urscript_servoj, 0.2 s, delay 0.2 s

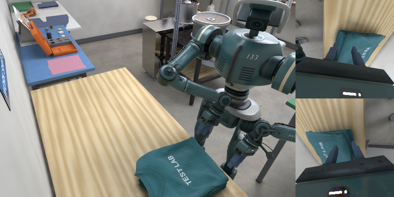R joints 76 1 -118 122 -136 98 52, 284 0 927, 48 -10 -87, -85 19 -49, 44. L joints 24 67 -65 139 19 -67 154, 335 214 927, 49 -11 -86, 84 -18 51, 44. Torso joints 506. Base. Camera 1030 381 1751, -54 -57 -61, -74 67 2
servoj([1.3194, 0.0136, -2.0591, 2.1239, -2.3814, 1.7143, 0.9109]) # right
rq_move(154) # right
servoj([0.4139, 1.1722, -1.1388, 2.4218, 0.3382, -1.1701, 2.6853]) # left
rq_move(152) # left
set_torso([0.506])
set_base([0.000, 0.000, 0.0000])

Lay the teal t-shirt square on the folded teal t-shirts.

servoj([1.4476, 0.1514, -1.8376, 2.1789, -2.1228, 1.6743, 0.7417]) # right
rq_move(134) # right
servoj([0.6606, 1.0993, -1.0089, 2.4177, 0.7905, -1.4261, 2.5313]) # left
rq_move(135) # left
set_base([0.000, 0.000, -0.0001])
